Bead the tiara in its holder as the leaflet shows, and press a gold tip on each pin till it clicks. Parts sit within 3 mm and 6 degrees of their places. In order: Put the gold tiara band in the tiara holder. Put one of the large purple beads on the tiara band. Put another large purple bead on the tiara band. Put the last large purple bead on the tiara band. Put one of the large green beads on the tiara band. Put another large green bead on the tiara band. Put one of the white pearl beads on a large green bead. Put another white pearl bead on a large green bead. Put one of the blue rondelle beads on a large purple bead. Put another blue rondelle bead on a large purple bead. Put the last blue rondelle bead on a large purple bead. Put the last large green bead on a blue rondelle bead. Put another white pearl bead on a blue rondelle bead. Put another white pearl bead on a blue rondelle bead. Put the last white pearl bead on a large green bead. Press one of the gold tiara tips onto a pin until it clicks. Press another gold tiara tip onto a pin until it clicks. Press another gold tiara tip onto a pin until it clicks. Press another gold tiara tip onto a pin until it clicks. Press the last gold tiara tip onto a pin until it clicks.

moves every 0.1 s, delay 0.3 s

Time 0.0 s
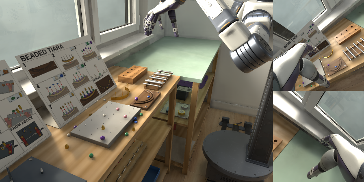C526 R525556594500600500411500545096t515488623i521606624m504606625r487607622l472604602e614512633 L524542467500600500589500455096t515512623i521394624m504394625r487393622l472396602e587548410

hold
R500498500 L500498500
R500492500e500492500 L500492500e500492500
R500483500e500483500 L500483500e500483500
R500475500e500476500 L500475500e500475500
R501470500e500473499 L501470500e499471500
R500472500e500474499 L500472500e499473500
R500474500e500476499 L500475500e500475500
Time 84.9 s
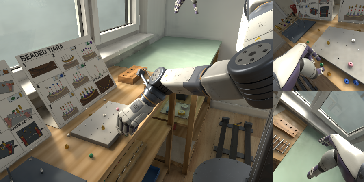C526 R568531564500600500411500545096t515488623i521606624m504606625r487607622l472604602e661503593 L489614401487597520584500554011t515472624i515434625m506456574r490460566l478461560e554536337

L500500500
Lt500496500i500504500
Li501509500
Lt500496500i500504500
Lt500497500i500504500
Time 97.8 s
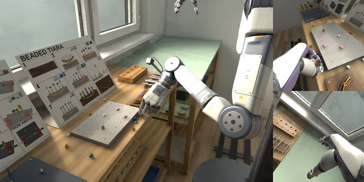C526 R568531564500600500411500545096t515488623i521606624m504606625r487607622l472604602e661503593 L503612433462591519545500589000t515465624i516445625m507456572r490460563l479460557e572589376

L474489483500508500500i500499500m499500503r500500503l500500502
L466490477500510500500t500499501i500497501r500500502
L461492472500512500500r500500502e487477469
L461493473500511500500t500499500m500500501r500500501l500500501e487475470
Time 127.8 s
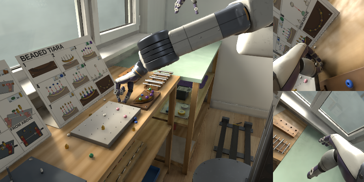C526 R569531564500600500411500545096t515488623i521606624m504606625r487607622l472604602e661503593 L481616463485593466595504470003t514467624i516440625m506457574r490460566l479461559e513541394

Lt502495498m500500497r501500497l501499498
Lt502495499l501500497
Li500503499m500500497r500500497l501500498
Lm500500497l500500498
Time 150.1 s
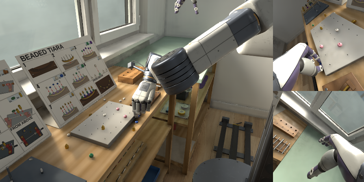C526 R568531564500600500411500545096t515488623i521606624m504606625r487607622l472604602e661503593 L499616431494600498544504590000t515464624i516442625m507456571r490459562l479460556e522549376

hold
L501500500
L502500501
L504500501
L504500501
L504501501
hold
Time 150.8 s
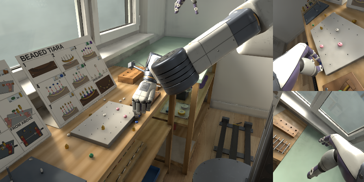C526 R568531564500600500411500545096t515488623i521606624m504606625r487607622l472604602e661503593 L499616431494600498544505590000t515464624i516442625m507456571r490459562l479460556e522549376

hold
L501500500t500499500i500501500
Lt500502500i500499500
Lt500504500i500497500
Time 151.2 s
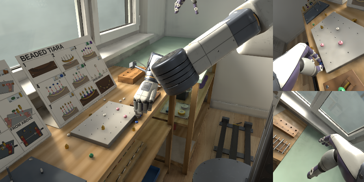C526 R568531564500600500411500545096t515488623i521606624m504606625r487607622l472604602e661503593 L501616432493600498544505590000t515463624i516442625m507456571r490459562l479460556e522550377

Lt500505500i500496500
hold
hold
Lt500502500
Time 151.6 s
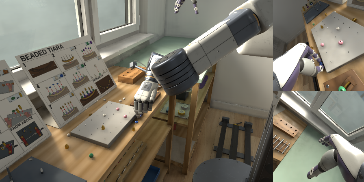C526 R568531564500600500411500545096t515488623i521606624m504606625r487607622l472604602e661503593 L501616432494600498544505590004t515466624i516439625m507456571r490459562l479460556e522550377

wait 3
L500495500
L500489500
L500484500t500501501m500500501r500500501l500500501
L500485500i499499500m500500502r500500502l500500502
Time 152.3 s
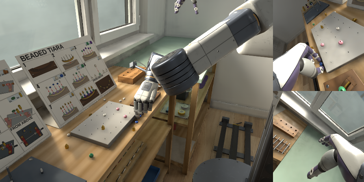C526 R568531564500600500411500545096t515488623i521606624m504606625r487607622l472604602e661503593 L501615432494600498544505590007t515469624i516437625m507456571r490459562l479460556e522550376

L500490500t500501500e497493499
Lm499500502r500500502l500500502
hold
Lm500500502
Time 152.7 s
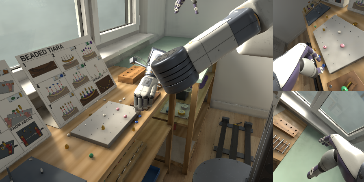C526 R568531564500600500411500545096t515488623i521606624m504606625r487607622l472604602e661503593 L501610432494600498544505590009t515470625i515437625m507456572r490459564l478460558e522547376

Lr500501501
Lt500501501i500497501
Lt500510502i499487502
Lt500524502i499473501
Lt501532500i500466498
Lt501530497i501474497
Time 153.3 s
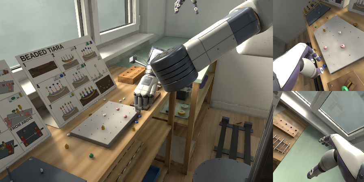C526 R568531564500600500411500545096t515488623i521606624m504606625r487607622l472604602e661503593 L501610432494600498544505590011t515471625i515435626m507456574r491460566l478460559e521547376

Lt500521497i501484497
hold
Lt500505499i500497499
hold
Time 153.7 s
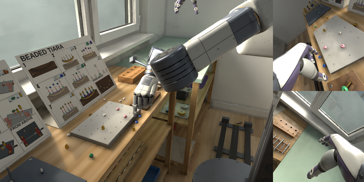C526 R568531564500600500411500545096t515488623i521606624m504606625r487607622l472604602e661503593 L501610432494600498544505590058t515501626i515401625m507456574r491460566l478460559e521547376

hold
hold
hold
L499493501t500488502i500512501e496492500
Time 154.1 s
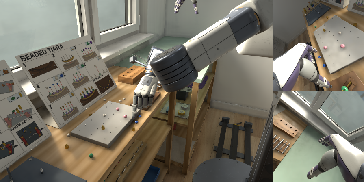C526 R568531564500600500411500545096t515488623i521606624m504606625r487607622l472604602e661503593 L501610432494600498544505590071t515513623i515396624m507456574r491460566l478460559e521547376

L498486503e492485502
L494484508500503500500t500487501i500511500e491485505
L491488512500506500500t500491497i500509490
L491493512500512500500t500491492i500510485
L493496508499516500500t500489485i501510484
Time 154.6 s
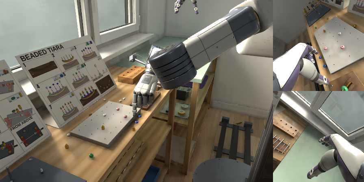C526 R568531564500600500411500545096t515488623i521606624m504606625r487607622l472604602e661502593 L500607432493600498544504590054t515502625i515409626m507456574r491460566l478460559e519543377

L496499505499519499500t500490485i501509490
L496499505499520499500t501489489i502510496
L496500506500520500500t501488495i501510499
L495500506500520500500t501491498i501505500
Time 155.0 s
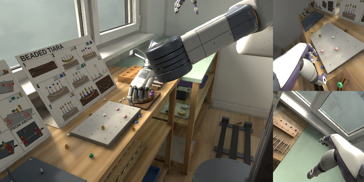C526 R568531564500600500411500545096t515488623i521606624m504606625r487607622l472604602e661502593 L498604436493600499556505583037t516490617i515420612m507456574r491460566l478460559e518541378

L495501508500520500500t501490499i500505500e500491493
L494501508499520499500t500501500i500501500
L493501509499520499500t499505499i500502499m500501498r500500498l501500499
L492501510499520500500t500501500i500503500m500501500r499500500l501501501
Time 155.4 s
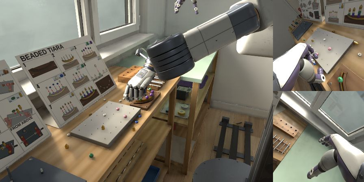C526 R568531564500600500411500545096t515488623i521606624m504606625r487607622l472604602e661503593 L496604439494600499578505562017t517476607i517432608m507456574r491460566l478460559e518538374

L492501511500520500500t500497500
L492501511500520500500t501496500r500500501l500500501
L492501510500519499500t501496500
L493502510500519499500t500500499i500502499m500499500l500500499
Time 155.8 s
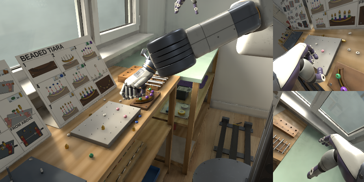C526 R568531564500600500411500545096t515488623i521606624m504606625r487607622l472604602e661503593 L493604443495600499592505539015t517476606i517435608m507457574r490460565l479461559e519536372

L492502510499520500500t500500499m500499498r500499498l500500498e501492494
L492501510499520500500t500500499i500501500m499500500r500499500l500500499e500490495
L492501510500520500500t500499500m500500499r500500499l500500499
L493501510500520499500m500500498r500500498l500500499
